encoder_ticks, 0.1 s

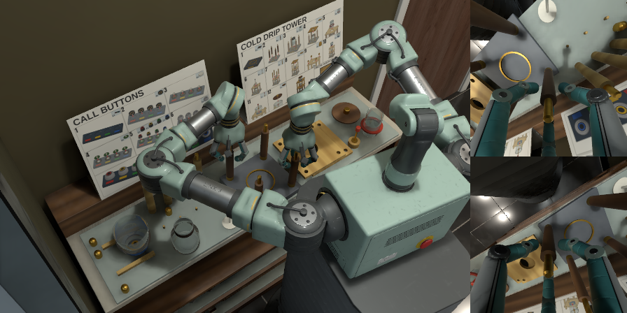R joints 107 6 -106 115 -104 83 -138, 356 40 167, 0 0 -100, 77 64 0, 36, tips 0 -26 146, 22 13 146, -23 13 147. L joints 89 45 -86 112 -128 113 125, 461 209 164, 0 0 -100, -8 100 0, 37, tips 0 27 146, 23 -13 146, -23 -13 147. Torso joints 330. Base. Camera -392 571 1345, 56 -25 -79, -41 -91 0
3267,2111,843,3359,860,2996,474,36,0,-26,146,22,13,146,-23,13,147,3055,2557,1067,3324,597,3337,3469,37,0,27,146,23,-13,146,-23,-13,147,330,0,0,2048

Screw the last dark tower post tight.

3267,2111,843,3359,860,2996,475,19,0,-15,146,12,7,146,-12,7,147,3055,2557,1067,3324,597,3337,3467,19,0,15,146,13,-7,146,-13,-7,147,330,0,0,2048
